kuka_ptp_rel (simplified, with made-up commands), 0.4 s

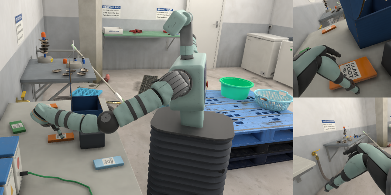R joints -39 115 -40 137 72 100 6, 266 -407 103, 73 52 -45, 66 -70 26, 61, tips 13 -11 103, 13 89 104, 5 37 63. L joints 53 43 -20 52 119 -96 -9, 587 283 36, -29 -29 -91, -71 71 0, 61, tips 13 11 103, 13 -89 104, 5 -36 62. Torso joints 232. Base. Camera -62 1278 668, 21 -91 -36, -97 -25 6

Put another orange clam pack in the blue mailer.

R: GRIP(60.9)
L: PTP_REL {A1 -1.10, A2 -1.38, A3 0.14, A4 -1.39, A5 -1.43, A6 1.70, A7 -2.61}
L: GRIP(43.0)
L: SET_thumb({thumb_x 0.1, thumb_y -10.8, thumb_z 2.1})
L: SET_index({index_x 0.0, index_y 17.1, index_z 1.8})
